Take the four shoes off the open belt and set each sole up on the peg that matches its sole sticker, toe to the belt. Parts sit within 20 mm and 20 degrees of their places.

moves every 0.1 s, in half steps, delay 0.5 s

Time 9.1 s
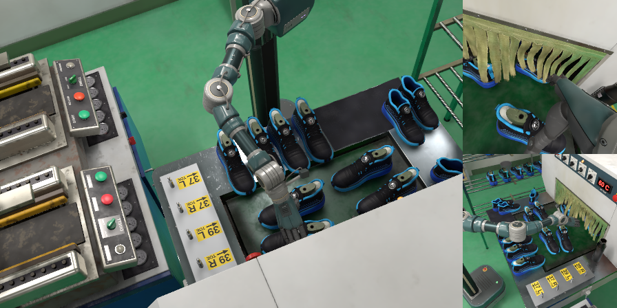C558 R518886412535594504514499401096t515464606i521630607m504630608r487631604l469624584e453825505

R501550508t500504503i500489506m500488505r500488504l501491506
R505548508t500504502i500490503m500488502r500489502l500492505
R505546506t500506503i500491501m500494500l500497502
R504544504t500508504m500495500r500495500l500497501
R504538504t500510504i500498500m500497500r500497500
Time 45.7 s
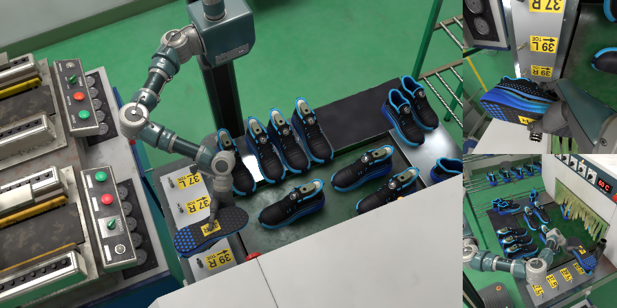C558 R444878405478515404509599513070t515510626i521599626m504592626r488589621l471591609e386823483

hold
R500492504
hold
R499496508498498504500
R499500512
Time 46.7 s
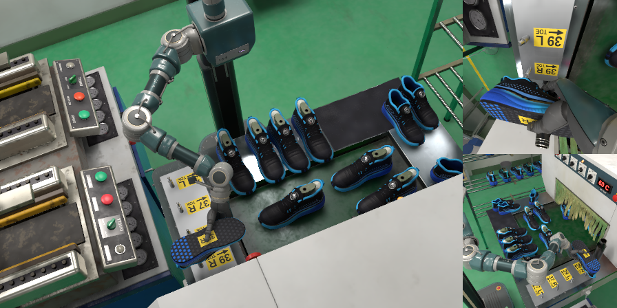C558 R442883400477513404510599511070t515510626i521599626m504592626r488589621l471591609e387826483

R504500500
R504500500
R502498500498498502500
R502500500
R500500502
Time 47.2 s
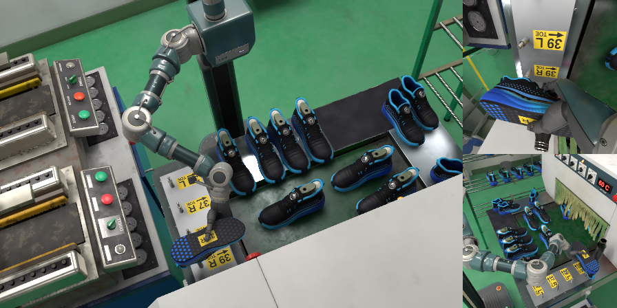C558 R442885401477513404510599510070t515510626i521599626m504592626r488589621l472592608e386827483

R501502506
R499502506
hold
hold
hold
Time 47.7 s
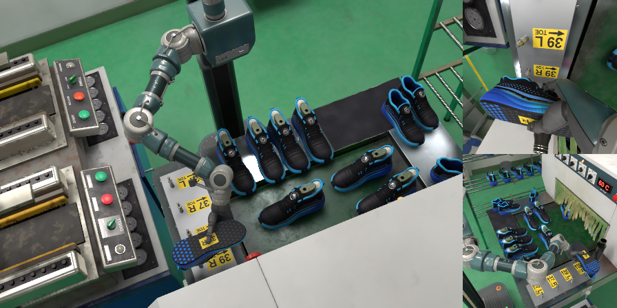C558 R442888400478513403510599511071t515510626i521599626m504593626r488589621l472592608e388828483

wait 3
R501490506
hold
Rt494523497l499500500
R500492504
R500496504500500502500t496517498i501484502m501485499
Rt498506500i501495501m500495500
Rt500499500i500501500m500501500r500501500l501500500
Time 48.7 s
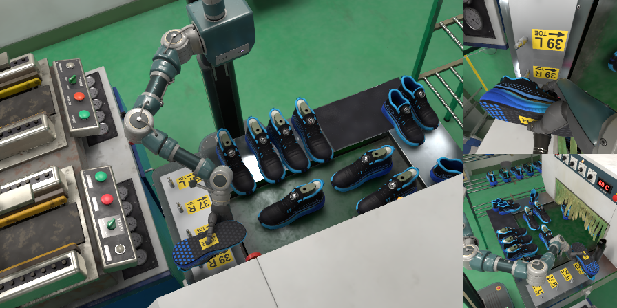C558 R442889400478513403510599511071t515510626i521599626m504593626r488589621l472592608e387829483

Rr500502500l501499500
R503496506t500496500i500498501m500499500r500503500l501502499
Rt500496500i500497501m500498500r500503500l500503499
Rt500492500i500500501m500503500r500507500l500507497
Rt500481496i500507496m500513497r500513499l500513493
Rt500474492i500515492m500517494r500517496l499516490
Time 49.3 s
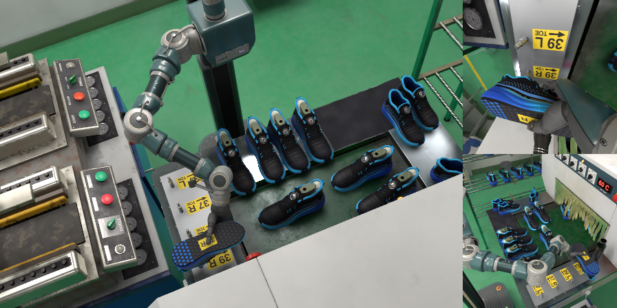C558 R442889400478513403510599511074t515511626i521604624m504597626r488589621l471592608e387829483

Rt500474489i500516487m500515492r500518493l498520485
Rt500481490i500518485m500511492r500518491l499518483
Rt499491494i500509492m500507494l500512486
Rt500497497i500499501m500504497l501507491
Rt500499499l502501499
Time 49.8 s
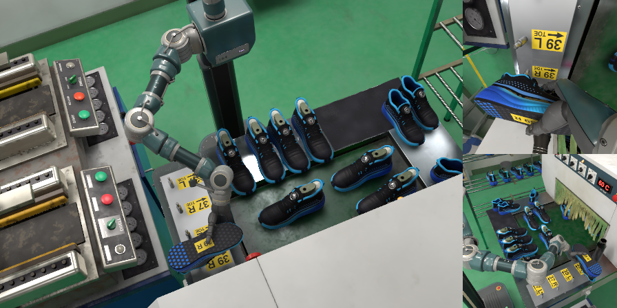C558 R442889400478512403509599510092t515499626i521608623m504604626r488599621l472600604e388829483

Rl502500500
R500500504l502498502
Rl503497503
R500502502l502497504
R500502502l501497503
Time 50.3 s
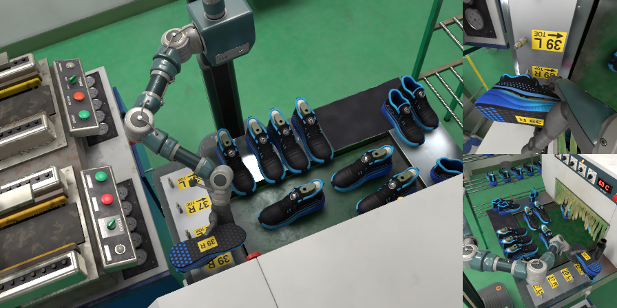C558 R442889400478512403509599510096t515472614i521627611m504622615r488622611l470624584e388829483

R502502502l501498503
R502502504
hold
R500500504
hold
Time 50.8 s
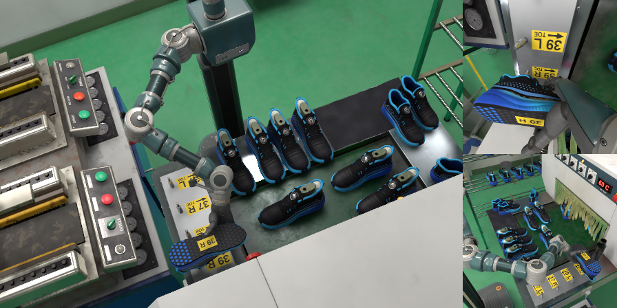C558 R442889400478512403509599511096t515471613i521622614m504622615r488623611l471621588e388829483

hold
hold
hold
R502500502
hold
hold
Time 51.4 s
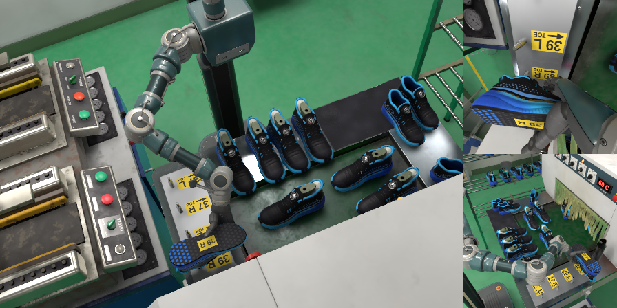C558 R442890400478513403509599511096t515472613i521622614m504622615r488623611l471619590e388830483

hold
R503498512
R508498521
R511498531
R514498541500500498500e498492500
R516498551e500496500
R519496559e500498500
R515492561500498502500e492500503
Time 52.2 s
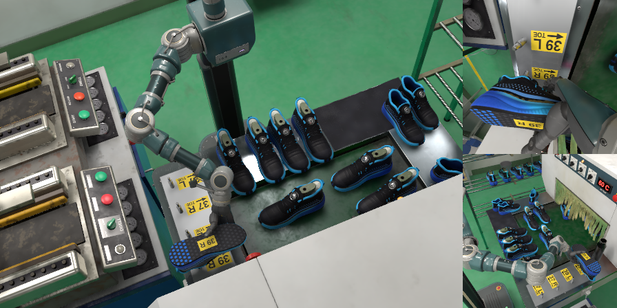C558 R442890401478513403509599511096t515472613i521622614m504622615r488623611l471619590e388830483

R509480557499494506500e484496505
R495464555497486514500e475480508
R482450552498478520500
R466430545498470528500
R453412540497464534500
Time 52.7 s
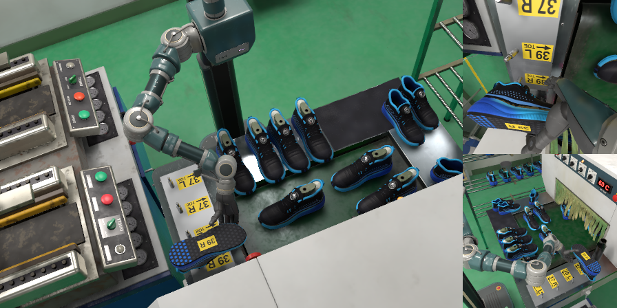C558 R446890412478513403510599511096t515472613i521622614m504622615r488623611l471619590e387829483

R447404537495458539500
R445400533494456541500e411464564
R450410526495462537500
R460424522495468531500
R471442515496476522500
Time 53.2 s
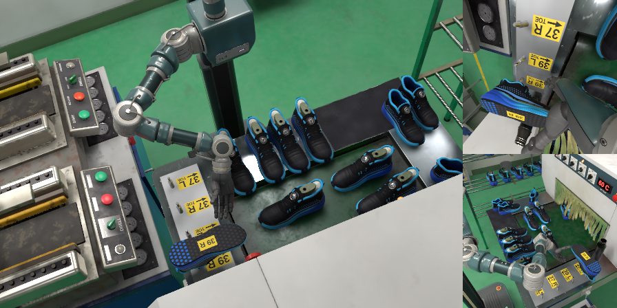C558 R444879426493509401493599510096t515472613i521622614m504622615r488623611l471619590e377823487

R479458512497482516500
R491476507
R498492504498498502500
hold
hold
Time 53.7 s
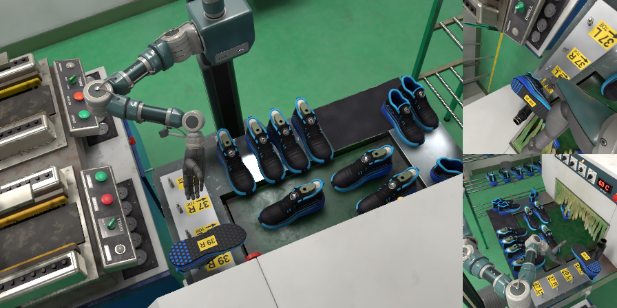C558 R431855434527509404459591497096t515472613i521622614m504622615r488623611l471619590e355815503

hold
R500498504 B499500506
B498499518
B497497532
B497496543
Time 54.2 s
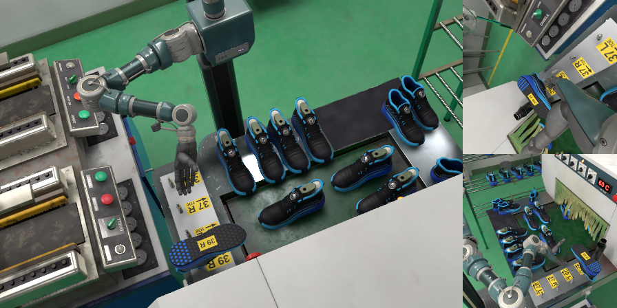C558 R428849435534511406452588493096t515472613i521622614m504622615r488623611l471619590e351816508

B496496553
B495495561
B494494568
B494494573
B494494575
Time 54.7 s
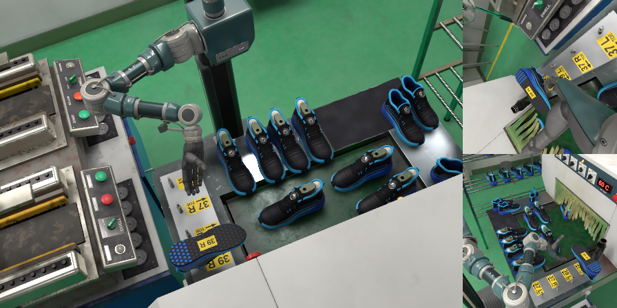C558 R438849435540511409453588490096t515472613i521622614m504622615r488623611l471619590e354816504

B494494575
B494494573
B494494569
B494494562
B495495553
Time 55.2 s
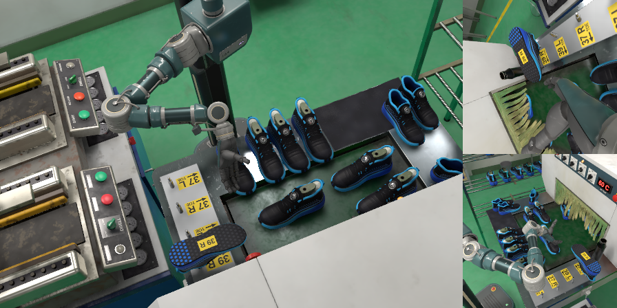C558 R473849439561511422457588478096t515472613i521622614m504622615r488623611l471619590e374816486

B496497544
B498498533
B499498521
hold
hold
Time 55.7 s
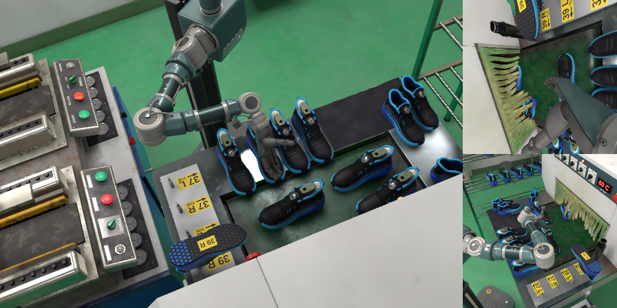C558 R508849453579511440464588468096t515472613i521622614m504622615r488623611l471619590e401816472

hold
hold
hold
hold
hold
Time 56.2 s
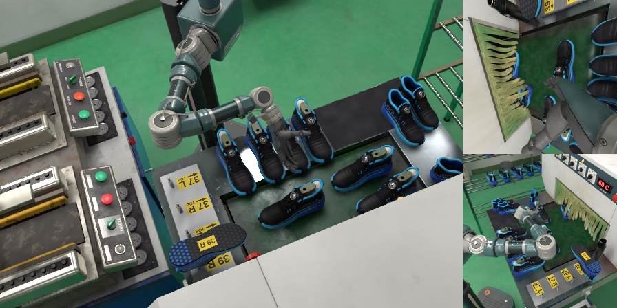C558 R519849459584511447467588465096t515472613i521622614m504622615r488623611l471619590e414816468

R496506500494494505500t500502501i500497502m500498502r500498502l500498502
R496514498491486509500t500507504i500491506m500492506r500492506l501493506
R494520495485476515500t500512507i500488508m500488508r500488508l500490509
R491528493480470520500t500510506i500488507m500488507r500487508l500490508
R491536489476462524500i500488506m500488505r500487505l500490507
R491540487472456529500t500504502i500489504m500488502r500487502l501490506
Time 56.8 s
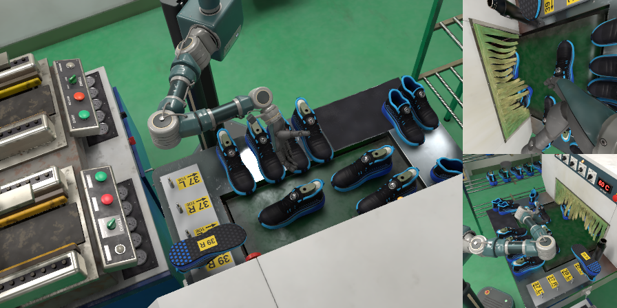C558 R519849459584511447467588465096t515472613i521622614m504622615r488623611l471619590e413816468

R491544487469454531500t500505502i500490502m500490501r500494500l500492505
R493544487467452531500t500507503r500495500l500495503
R493544487469452531500t500509502
R493544485469452533500t500503501
R493542487467452533500t500506502i500495501m500497500
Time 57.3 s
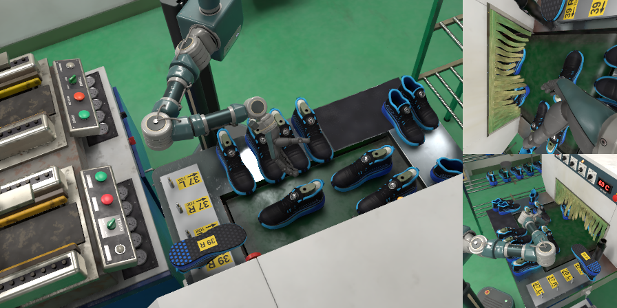C558 R518856457592518467465575444096t515484621i521607623m504607624r488607621l472606601e405821470

R493542487467452531500t500503500i501500500m500499500
R495544488469452531500t500509501i500497500m500499500
R495544488469452533500t500517501i500493501m500497500
R495544488467452533500t500499499i500502500m500501500
R497542490469454531500
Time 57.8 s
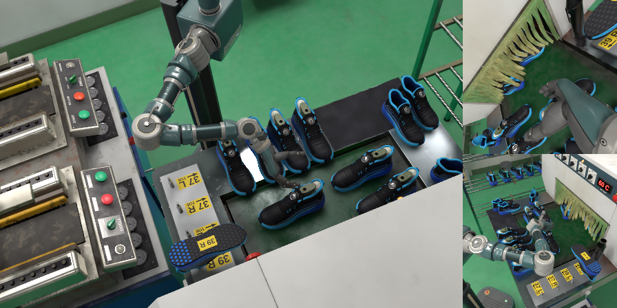C558 R516870453591542500479545413089t515493624i521597625m504597625r488597622l472598606e397825473

R497536492472460527500
R497530492476466522500
R498522496481474516500
R498514500487482511500
R498506500
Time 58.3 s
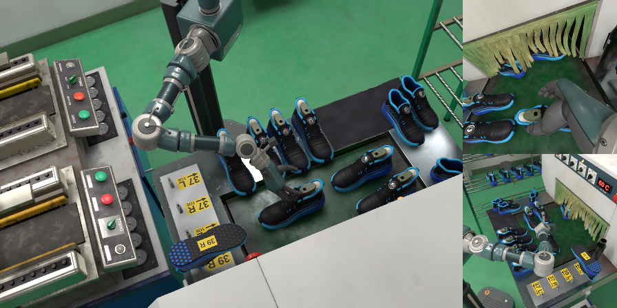C558 R513884450568571521513516402072t515506626i521591626m504594625r488597622l472598606e397825473

R498502502498498502500
hold
hold
R502504502498500500500
R502512500
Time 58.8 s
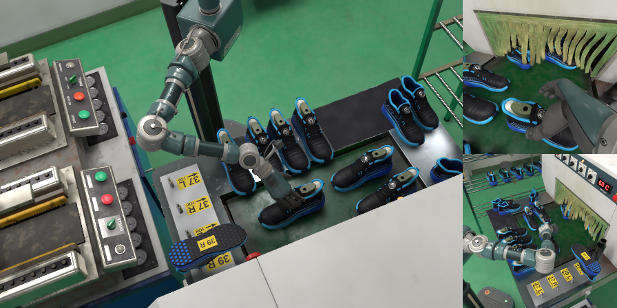C558 R512892448546586523539503408084t515498624i521597626m504597625r488597622l472598606e401825471

R502522498498498500500
R502528498498498500500
R504536500
R504544504498500500500
R504548504
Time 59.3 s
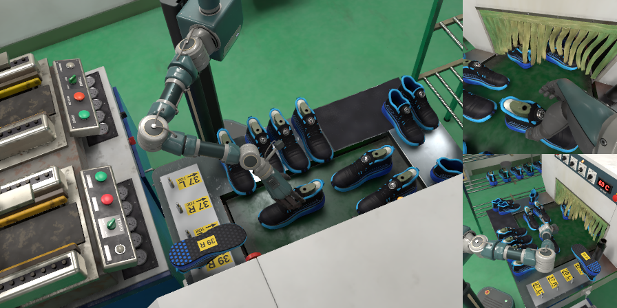C558 R512893447545587522540502409084t515497624i521597626m504597625r488597622l472598606e401825471

R504548504
R502542504
R503534506
R502526504
R500518504
